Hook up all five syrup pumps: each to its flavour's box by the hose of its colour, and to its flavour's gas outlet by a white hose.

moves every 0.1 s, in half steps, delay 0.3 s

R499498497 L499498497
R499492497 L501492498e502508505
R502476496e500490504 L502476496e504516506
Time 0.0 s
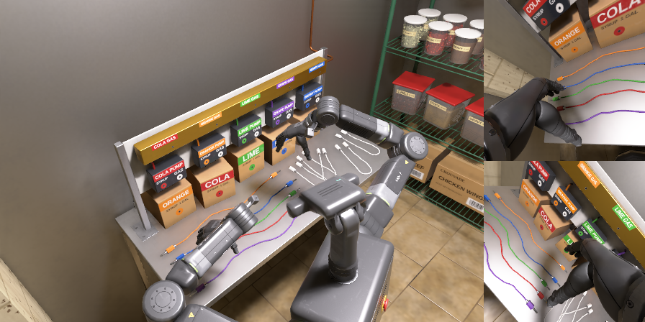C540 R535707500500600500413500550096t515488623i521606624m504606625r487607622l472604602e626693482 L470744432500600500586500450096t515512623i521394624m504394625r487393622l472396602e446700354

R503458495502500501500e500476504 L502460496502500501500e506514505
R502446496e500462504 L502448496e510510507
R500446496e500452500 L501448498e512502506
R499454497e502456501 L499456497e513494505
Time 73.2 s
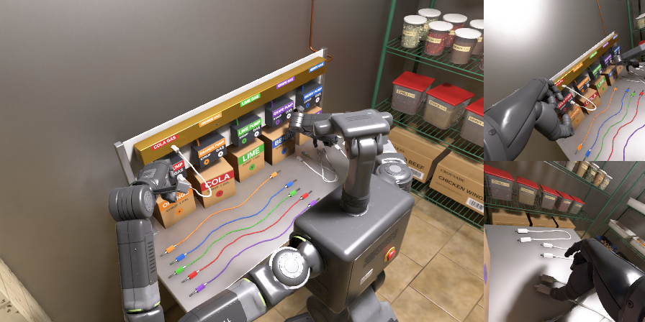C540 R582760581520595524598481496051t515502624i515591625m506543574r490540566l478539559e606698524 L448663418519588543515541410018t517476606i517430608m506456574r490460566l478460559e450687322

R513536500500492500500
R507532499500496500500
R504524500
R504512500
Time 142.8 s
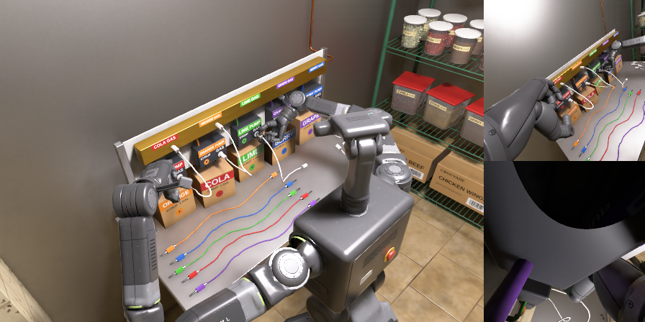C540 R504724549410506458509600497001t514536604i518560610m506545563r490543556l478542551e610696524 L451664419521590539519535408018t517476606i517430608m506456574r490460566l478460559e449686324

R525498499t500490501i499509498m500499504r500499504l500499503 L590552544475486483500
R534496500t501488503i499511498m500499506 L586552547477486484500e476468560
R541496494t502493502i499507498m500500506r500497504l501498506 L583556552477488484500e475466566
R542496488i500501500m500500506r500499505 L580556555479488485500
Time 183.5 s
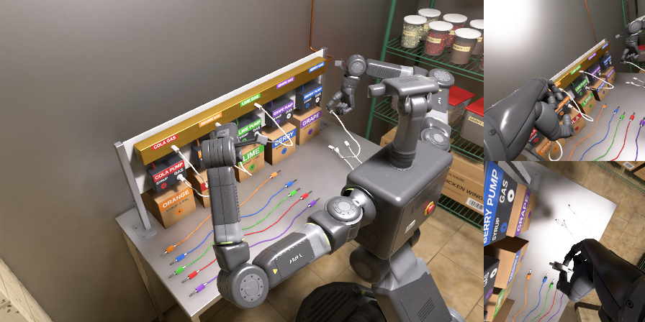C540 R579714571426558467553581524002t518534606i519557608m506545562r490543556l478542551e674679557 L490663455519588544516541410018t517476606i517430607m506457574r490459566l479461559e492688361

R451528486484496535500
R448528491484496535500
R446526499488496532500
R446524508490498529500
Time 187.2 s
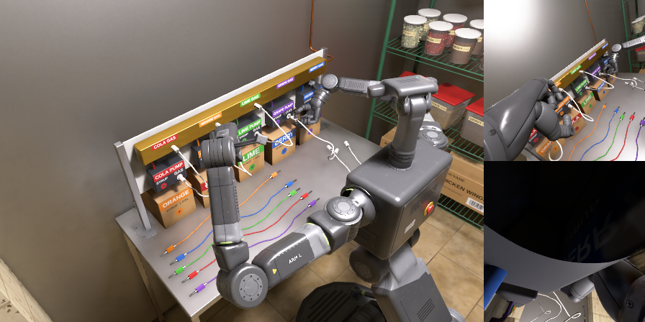C540 R544724576414507450513599492002t517534607i519557608m506545562r490543556l478542551e652692564 L489663455519588544516541410018t517476606i517430607m506457574r490459566l479461559e491689362

R497498505
R497498505
Rt504516490i502484491
R498498504500500500500
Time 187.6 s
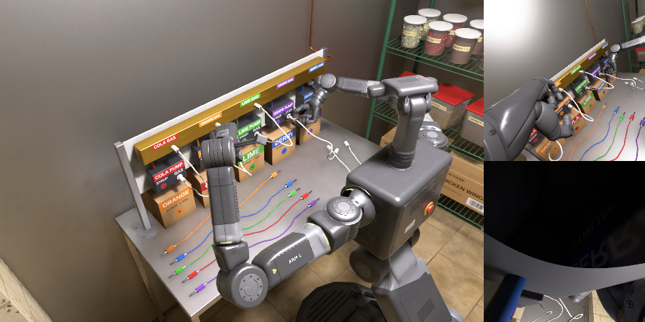C540 R542724578414507450513599491002t517534607i519557608m506545562r490543556l478542551e650693564 L489663455519588544516541410018t517476606i517430607m506457574r490459566l479461559e491689362

hold
hold
R496496507t505523485i504478485m500500501
R495494509t505527480i505475480
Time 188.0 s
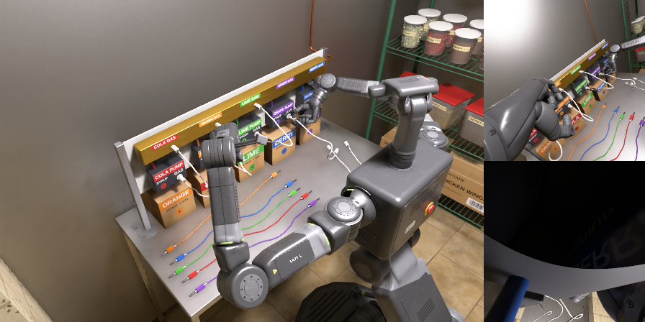C540 R542724578414507450513599491002t517534606i519557608m506545562r490543556l478542551e649693564 L490663455519588544516541410018t517476606i517430607m506457574r490459566l479461559e491689362

R493494510t506528480i506474480
R490496511t506527480
R490494511m500500499
R490494511
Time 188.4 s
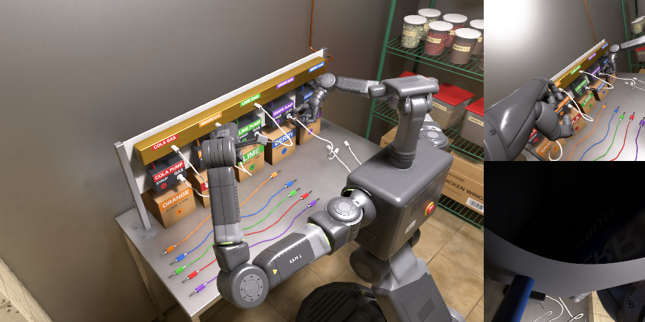C540 R542724578414508450514599491001t516535606i519557608m506545563r490543556l478542551e648693564 L490663455519588544516541410018t517476606i517430607m506457574r490459566l479461559e491689362

R490494511
hold
hold
R491496513
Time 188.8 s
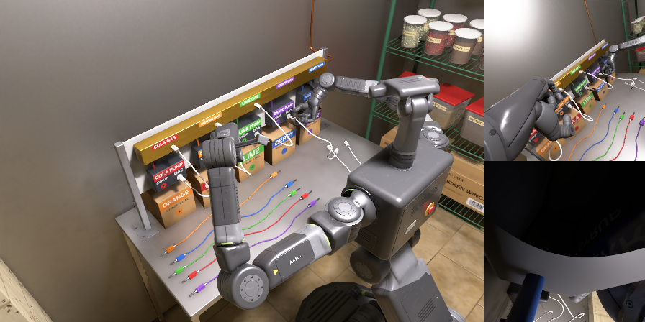C540 R541724578414508450514599491000t516536605i518557608m506545562r490543556l478542551e647693564 L490663455519588544516541410018t517476606i517430607m506457574r490459566l479461559e491689362

R487494516
R486494518t507525482
R485494520
Rt506524483i507472478
hold
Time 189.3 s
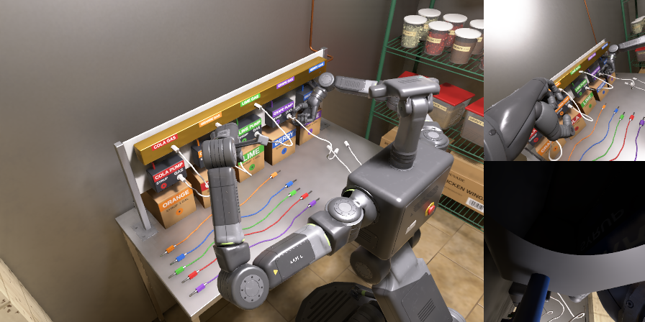C540 R541724579414508450514599491000t515537605i518558608m506545562r490543556l478542551e646693564 L490663455519588544516541410018t517476606i517430607m506457574r490459566l479461559e491689362

R491494513
hold
hold
R496496507
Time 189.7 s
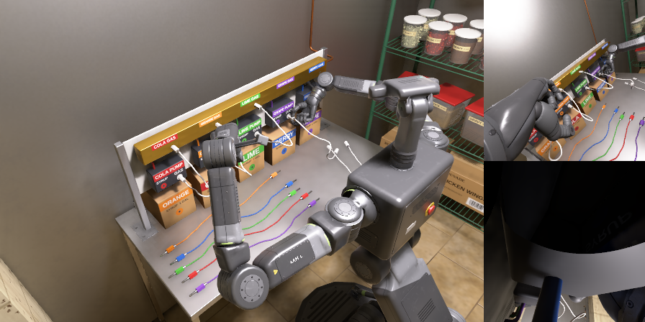C540 R540724580414508450514599491000t514537604i518558608m506545562r490543556l478542551e645693564 L490663455519588544516541410018t517476606i517430607m506457574r490459566l479461559e491689362

R503496504e506492501
R504498500
R507498499
hold
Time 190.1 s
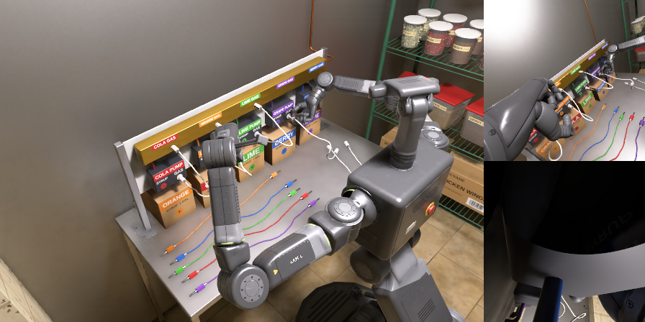C540 R540724580414508450514599491000t514537604i518558608m506545562r490543556l478542551e645693564 L490663455519588544516541410018t517476606i517430607m506457574r490459566l479461559e491689362

hold
hold
R505498498
hold
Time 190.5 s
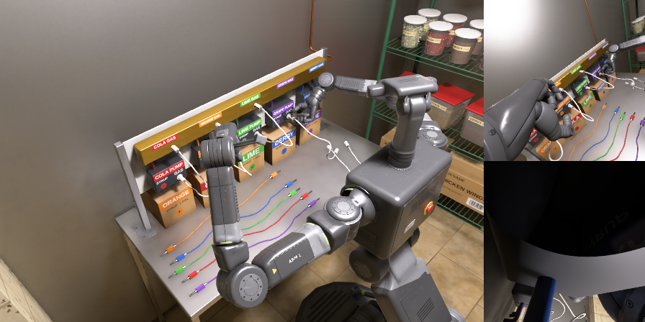C540 R540724579414507450513599491000t515537604i518558608m506545562r490543556l478542551e647692564 L489663455519588544516541410018t517476606i517430607m506457574r490459566l479461559e492688361

hold
R506498496
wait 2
R504498500t504519488i505478485
R502498501t501507497i501491496
Rt500499500i500499500
R503498499i500501500
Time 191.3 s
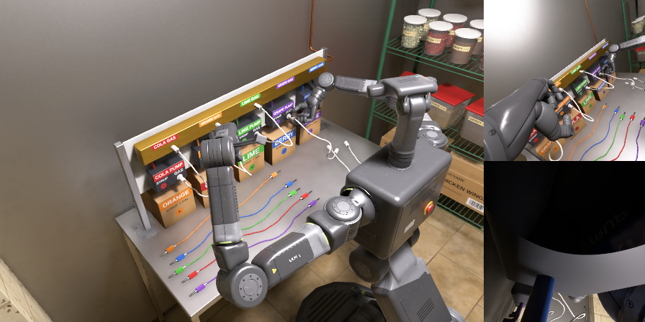C540 R540724579414507450513599492000t516537604i518558608m506545562r490543556l478542551e647692564 L489663456519588544516541410018t517476606i517430607m506457574r490459566l479461559e491688361

R507498499t501498499i500501499
R514498498t501498499i500501499
R526498498t501495500i500505498m500499502r500499501l500499501
R537496499t500489501i499511498m500499506r500499502l500500503
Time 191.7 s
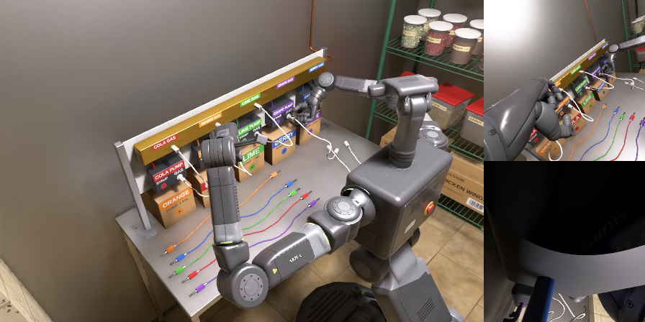C540 R541724580414507450513599492003t515535605i518560609m506545562r490543556l478542551e647692564 L490663456519588544516541410018t517476606i517430607m506457574r490459566l479461559e491688361

R541496494t501492502m500499508r500498506l500499504
R544496489i499505500m500499507r500499504l501497504
R545496483m500500505r501497504l501498505
R543496482i500499500m500500504r500498503
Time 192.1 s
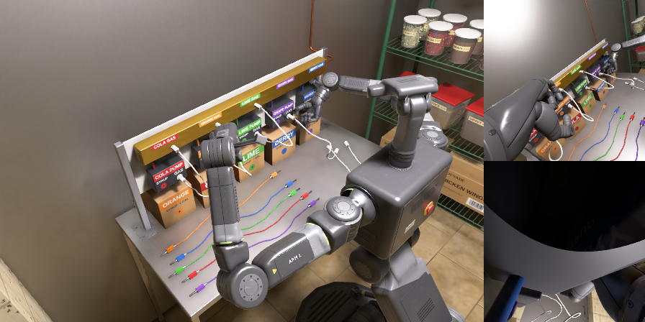C540 R546723579414507450513599492015t516526605i517568607m506544566r490542558l478542553e651692564 L489663455519588544516541410018t517476606i517430607m506457574r490459566l479461559e492688361

R546494490505500496500i500499500r500499503
R547494500510500489500l500500502
R541494508518498482500e522472493
R531496514524498476500r500501501
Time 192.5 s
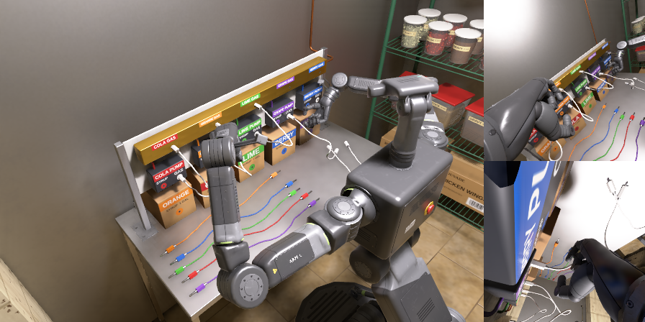C540 R555723576413508451513599492018t517524607i517571607m506543573r490539563l478539558e661692562 L490663455519588544516541410018t517476606i517430607m506457574r490459566l479461559e491688361

R525500517527500473500r500501501
R520506517528500472500r500501501l501500500
R519508516526498471500
R517510515526498471500
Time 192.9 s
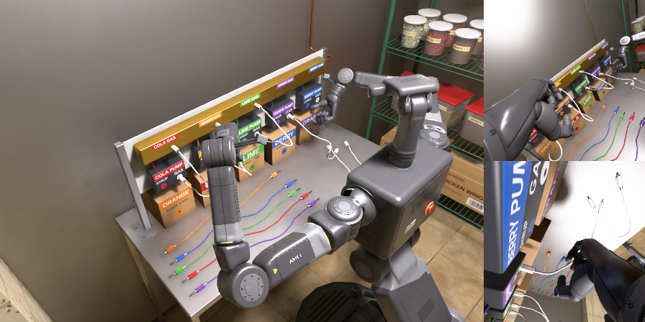C540 R562723577415523452524597503018t517524607i517570607m506543574r490539565l478539560e666687561 L490663455519588544516541410018t517476606i517430607m506457574r490459566l479461559e492688361

R517512515527500473500
R518516514527500473500
R519520512528500472500
R520522510528500472500
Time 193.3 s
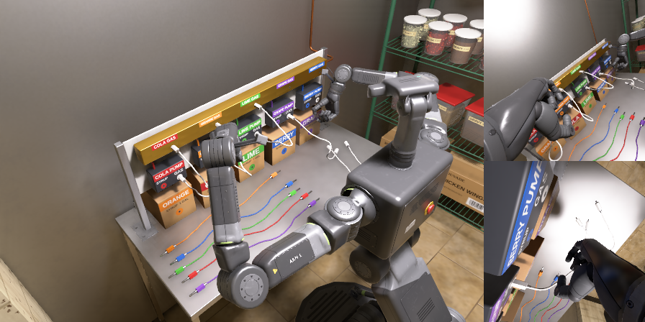C540 R567726582424551459546586524018t517524607i517570607m506543574r490540566l479539560e664683561 L490663455519588544516541410018t517476606i517430607m506457574r490459566l479461559e492688361

R519524507528500472500e484482501
R519526507527500473500e481484502
R520530506525498473500e479488502
R521534504525498473500e479490502
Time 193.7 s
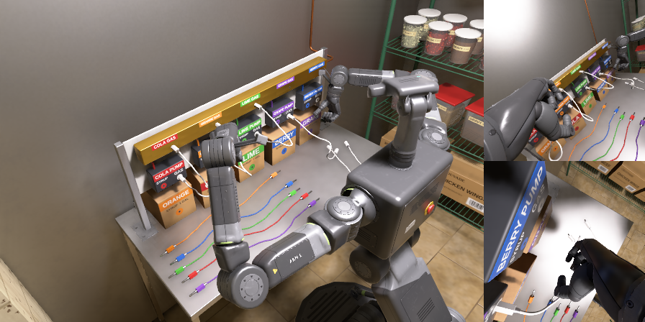C540 R572731585437572472561569539018t517524607i517570607m506543574r490540566l479539560e661680561 L490663455519588544516541410018t517476606i517430607m506457574r490459566l479461559e492688361

R521538502528500472500
R521542502528500472500
R524546501527500473500
R525550499527500473500
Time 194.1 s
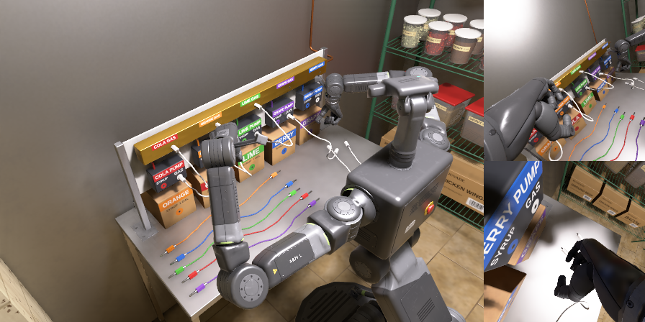C540 R576738586451586485571550550018t517524607i517570607m506543574r490540566l479539560e657677562 L490663455519588544516541410018t517476606i517430607m506457574r490459566l479461559e492688361

R525554495525500473500
R523556494524500476500
R523564494520500479500e461516505
R523566494517500484500e473528504
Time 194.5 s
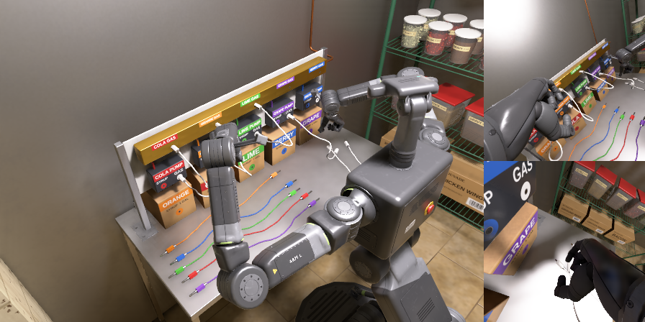C540 R581748587469595503578524558018t517524607i517570607m506543574r490540566l479539560e652678563 L490663455519588544516541410018t517476606i517430607m506457574r490459566l479461559e492688361

R518556496510498489500e488542505
R513542497
R506522501500500500500
hold
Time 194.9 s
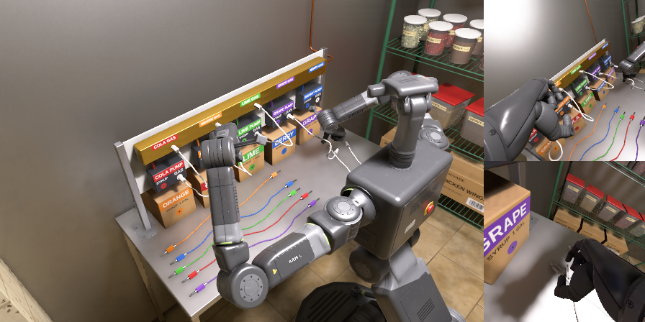C540 R586761586483597518580503560018t517524607i517570607m506543574r490540566l479539560e645682564 L489663455519588544516541410018t517476606i517430607m506457574r490459566l479461559e492688361

hold
hold
R507504504496504498500
R510510507494508495500
R510516507490510493500
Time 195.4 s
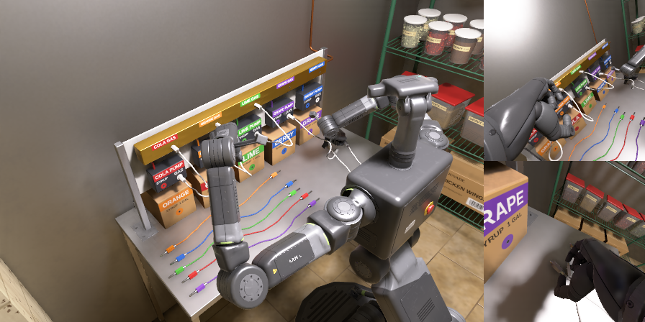C540 R588767586485597519580500560018t517524607i517570607m506543574r490540566l479539560e644687564 L490663455519588544516541410018t517476606i517430607m506457574r490459566l479461559e491688361

R507518508490510493500
R505526507492508494500
R504532505493506496500
R503532504
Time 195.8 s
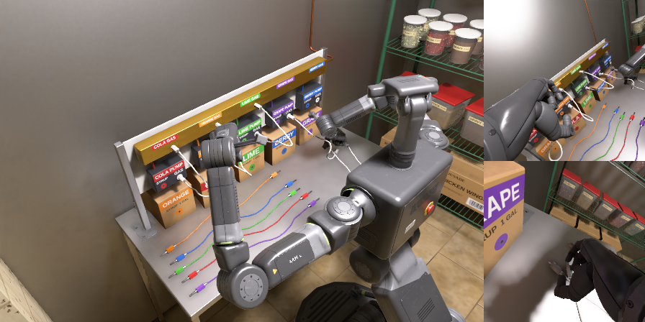C540 R589769587490598515583500556018t517524607i517570607m506543574r490540566l479539560e643688564 L490663455519588544516541410018t517476606i517430607m506457574r490459566l479461559e491688361

R501524503498500499500
R502514501
hold
hold
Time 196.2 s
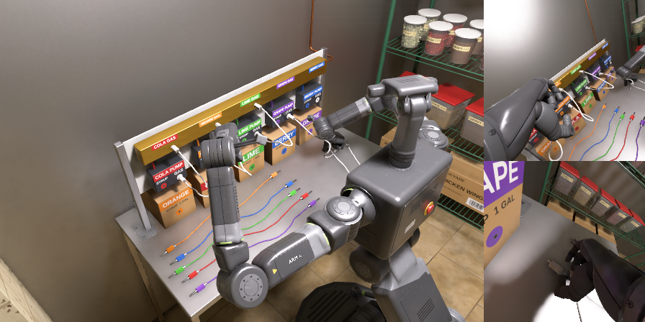C540 R590776588493599511585500553018t517524607i517570607m506543574r490540566l479539560e641691564 L489663455519588544516541410018t517476606i517430607m506457574r490459566l479461559e491688361

hold
hold
Rt500502500i500497500
Rt501505500i501495501
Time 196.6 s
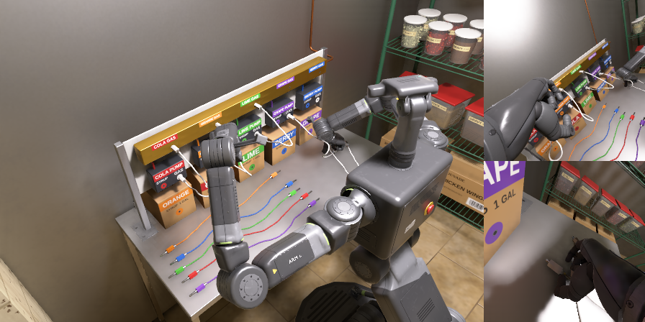C540 R590777588493599511585500553018t517524607i517570607m506543574r490540566l479539560e640692564 L489663455519588544516541410018t517476606i517430607m506457574r490459566l479461559e491688361

hold
Rt500503500i500495500
Ri500494500
Rt500501500i501494500
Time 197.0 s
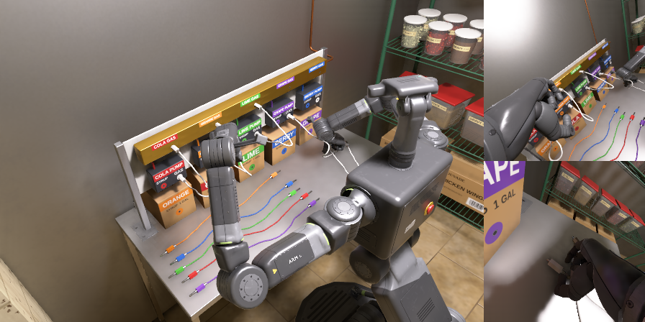C540 R590777588493599511585500553013t517527607i517567608m506543574r490540566l479539560e640692564 L489663455519588544516541410018t517476606i517430607m506457574r490459566l479461559e491688361

Rt500502500i501495500
Rt500504500i501494500
Rt500504500i500494500
Rt500501500i500497500
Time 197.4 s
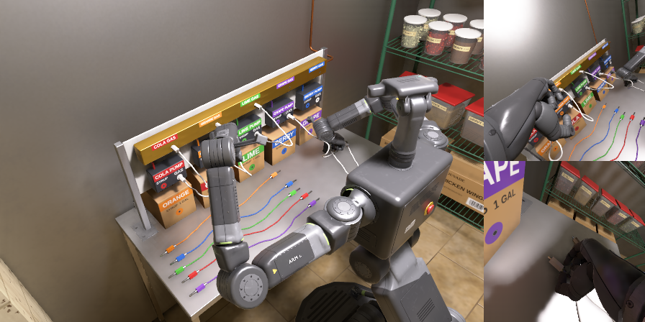C540 R590777588493599511585500553007t517530607i518560608m506543574r490540566l479539560e640692564 L489663455519588544516541410018t517476606i517430607m506457574r490459566l479461559e491688361

Rt500502498i500497498
Rt500506497i501494496m500500497r500501498l500500498
Rt501508496i502492495r500500497
Rt501504499i501496498m500500497r500500497l501500497
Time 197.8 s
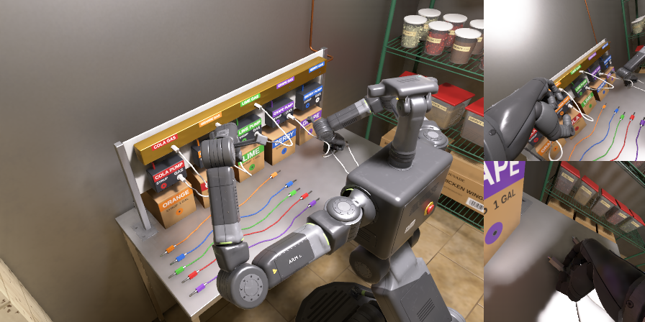C540 R590777588493599511585500553003t517532607i518556609m507543574r490540566l479539560e640692564 L489663455519588544516541410018t517476606i517430607m506457574r490459566l479461559e491688361

R500500500502500501500t500501500i500498500m500500497r500500497
R500504500505500503500m500500497r500500497l500500498
R502508501510500507500t500502499i500497499m500500497l500500498
R502510501512500508500t500503499m500501498r500501498l500501498e513516500
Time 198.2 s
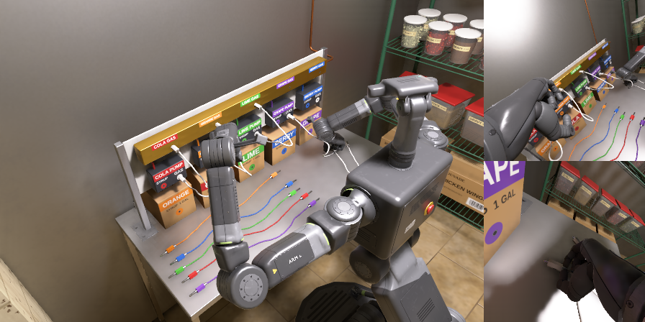C540 R590777588493599511585500553000t518535606i519553607m507543571r490540563l479539557e640692564 L489663455519588544516541410018t517476606i517430607m506457574r490459566l479461559e491688361

R503510499512500508500e512524499
R502508501509500505500i501496498l500501499
Rt501504499m500500498r499501499l500501499
Ri501495498r499501498l500501498
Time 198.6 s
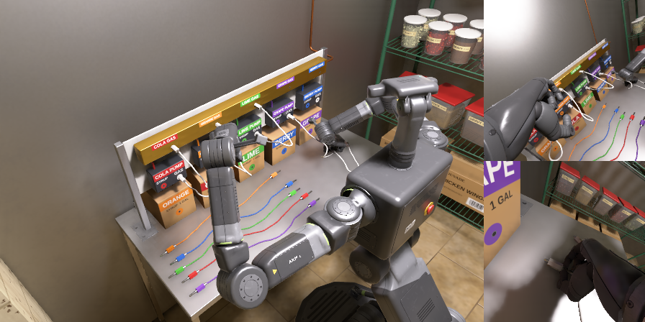C540 R590778588489598518585500553000t518535606i519554608m507544567r490541560l479540555e641694564 L489663455519588544516541410018t517476606i517430607m506457574r490459566l479461559e491688361

Rt501505498i501494497m500500497
Rt500506498r500501498l500500498
Rt501509496i502492495
Rt501513493i502488492
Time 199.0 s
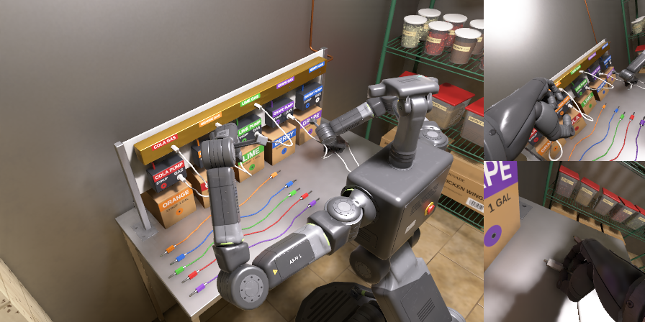C540 R590778588488597521585499553000t518535606i519553608m507544566r490542558l478541553e642696564 L490663455519588544516541410018t517476606i517430607m506457574r490459566l479461559e492688361

Rt502515492i501486491
Rm500501499
Rr500501499
R503506499i503486491
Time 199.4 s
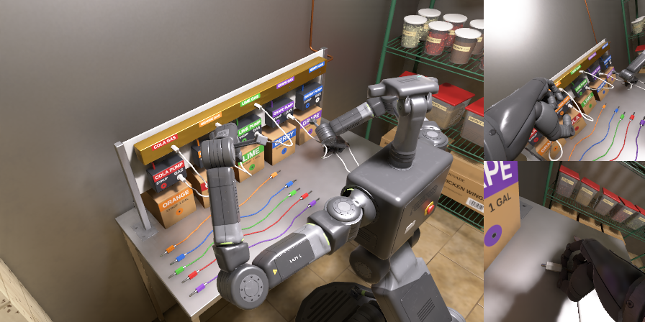C540 R590778588488597521585499553000t517536605i522552607m506544564r490542557l478541551e642696564 L489663455519588544516541410018t517476606i517430607m506457574r490459566l479461559e492688361

Rt502515492
R502500501500500500500
hold
hold
hold
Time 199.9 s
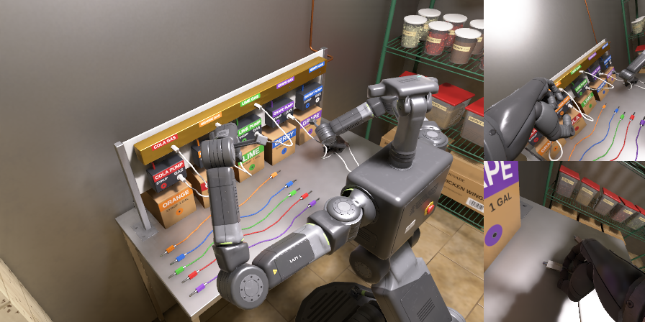C540 R590778588488597521585499553000t517536605i519552607m506545563r490543556l478541551e642696564 L489663455519588544516541410018t517476606i517430607m506457574r490459566l479461559e492688361

hold
R502500501
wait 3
Rt503514493i503487492
Rt501507497i501496496m500499503r500498502l501500501
Rt501495501i499510499m500497506r500496505l501498505
R502500501t500489502i498517500m500499509r500499506
Rt500489501i498517501r500499505l500499506
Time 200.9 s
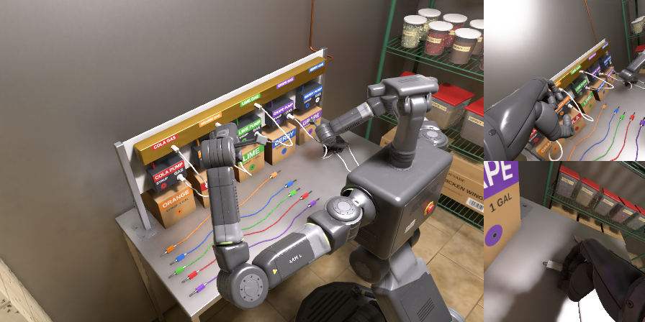C540 R590778588488597521585499553000t517536605i519552607m506545563r490543556l478541551e642696564 L489663455519588544516541410018t517476606i517430607m506457574r490459566l479461559e492688361

Rt500491501i499510501m500501505
Rt500496500i500503500m500501504r500500502l500500502
Rt500499500r500500502l501500501
Ri500499500m499500502r500500502
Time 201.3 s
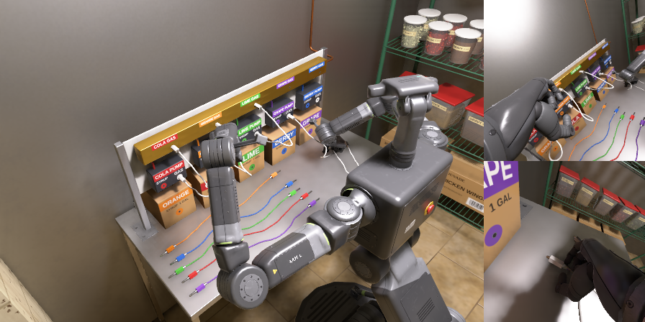C540 R590778588488597521585499553013t517527607i517567607m506543571r490541562l479539557e642696564 L489663455519588544516541410018t517476606i517430607m506457574r490459566l479461559e492688361

Rr500500502
hold
Rm500500499
R500494500
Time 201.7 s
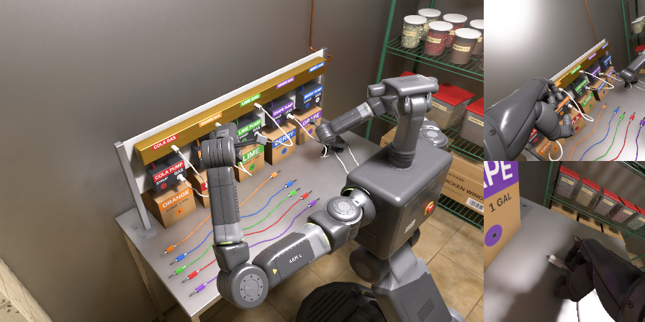C540 R590778588488597521585499553018t517524606i517570607m506544575r490540565l479539559e642696564 L489663455519588544516541410018t517476606i517430607m506457574r490459566l479461559e492688361

R501484498499500502500
R500470496
R495458493
R490454488
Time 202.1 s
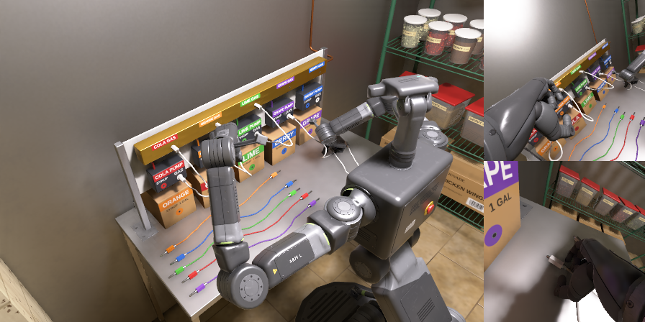C540 R590778588488597521585499553018t517524606i517570608m506544575r490540566l479539559e642695564 L489663455519588544516541410018t517476606i517430607m506457574r490459566l479461559e492688361

R489460487
R490472488
hold
R498496499
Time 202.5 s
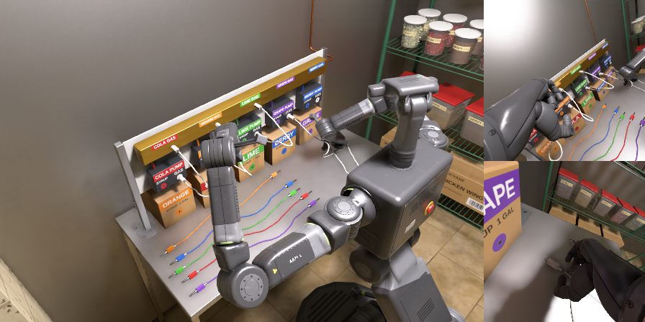C540 R588770587487597521585500553018t517524606i517570608m506544575r490540566l479539559e643692564 L490663455519588544516541410018t517476606i517430607m506457574r490459566l479461559e492688361

hold
hold
R505504512495502497500
R508508524491504495500
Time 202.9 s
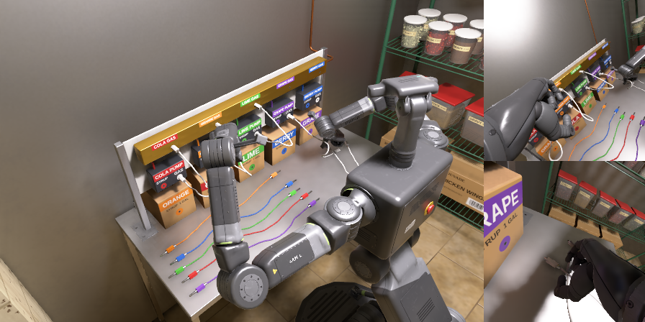C540 R587767585487597521585500553018t517524606i517570608m506544575r490540566l479539559e643691564 L489663455519588544516541410018t517476606i517430607m506457574r490459566l479461559e492688361

R507512526488506494500
R505516521486506493500e487502500
R503524515488506494500e478506500
R503530511491504495500
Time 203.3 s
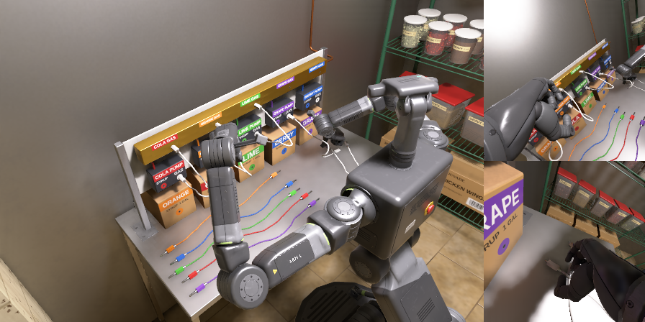C540 R588768588490598517586500551018t517524606i517570608m506544575r490540566l479539559e643691564 L489663455519588544516541410018t517476606i517430607m506457574r490459566l479461559e492688361

R504532506
R503526504
R502514501
hold
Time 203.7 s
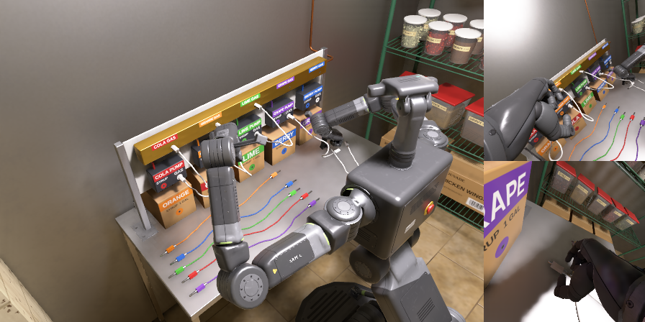C540 R589774591495599509588500548018t517524606i517570608m506544575r490540566l479539559e639693564 L489663455519588544516541410018t517476606i517430607m506457574r490459566l479461559e492688361

hold
Rt500503500i500497500
Rt500505500i500495500
hold
Ri500495500
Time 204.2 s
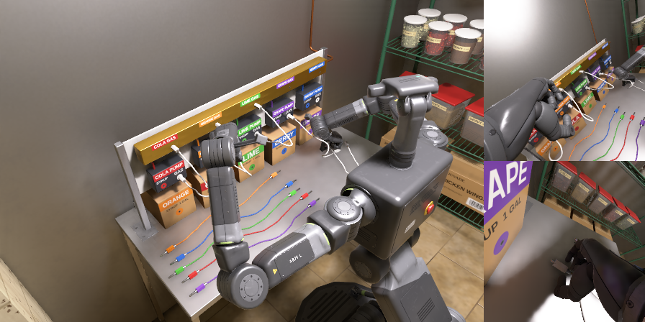C540 R589776591494599509588500548018t517524606i517570608m506544575r490540566l479539559e638695564 L489663455519588544516541410018t517476606i517430607m506457574r490459566l479461559e492688361

Ri501495500
Rt501502500i501495500
Rt501502500i501495500
Rt500503500i500495500
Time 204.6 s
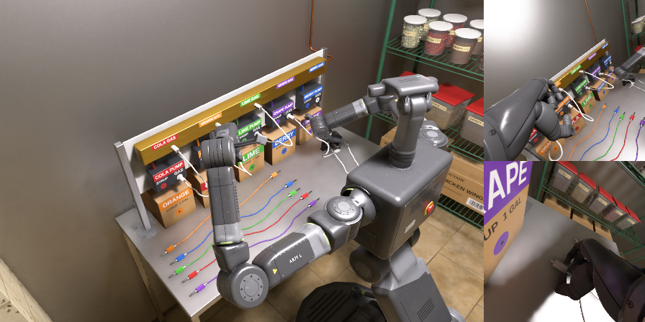C540 R589776591494599509588500548010t517529606i518564608m506543574r490540566l479539559e638695564 L489663455519588544516541410018t517476606i517430607m506457574r490459566l479461559e492688361

Rt500503500i500495500
Rt500503500i501495500
Rt500500499i500498499
Rt500502498i500497497m500500498r500500499l500500499
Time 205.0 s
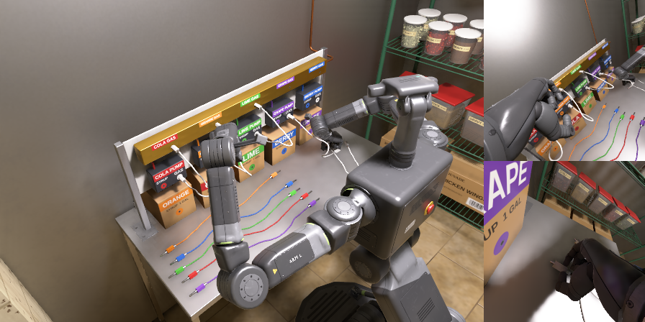C540 R589776591494599509588500548004t518532607i518559608m506543574r490540566l479539559e638695564 L489663455519588544516541410018t517476606i517430607m506457574r490459566l479461559e492688361

Rt500503498i500497497m501500497r500500497l500500498
Rt500505498i501496498m500500497l500500497
R502500501i501494498m500500497r500500497
R502504501507500504500m500500497r500500497l500500498
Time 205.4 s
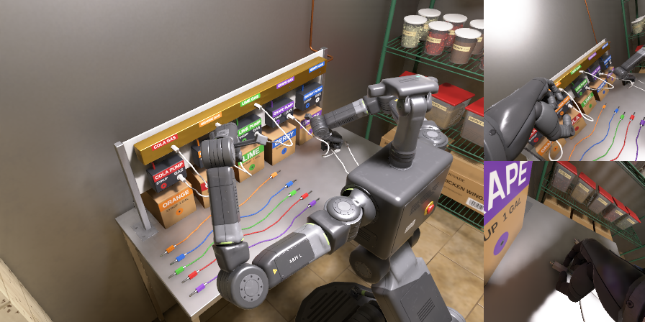C540 R589776591494599509588500548003t518532606i518557608m506543573r490540565l479539559e638695564 L489663455519588544516541410018t517476606i517430607m506457574r490459566l479461559e492688361

R502510501512500506500t500505497i501493496m500500497r500500497l501501498
R502514501516500508500
R502516501516500508500i501493497m500500497r500500497l500501498
hold
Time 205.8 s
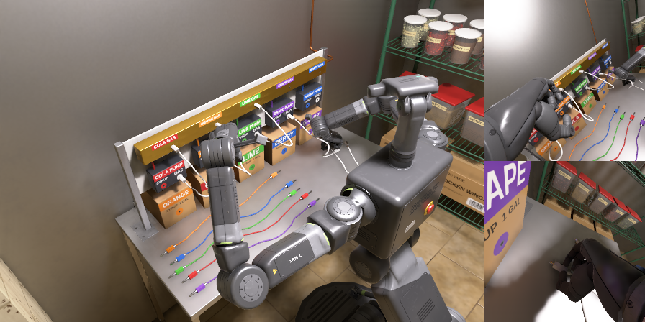C540 R588777591493599512588500548003t518533607i518557608m506544569r490540561l479539556e639695564 L489663455519588544516541410018t517476606i517430607m506457574r490459566l479461559e492688361

R502512501m500500497r500501497l500500498
R502512501500500500500
Rm500501498l500501498
hold
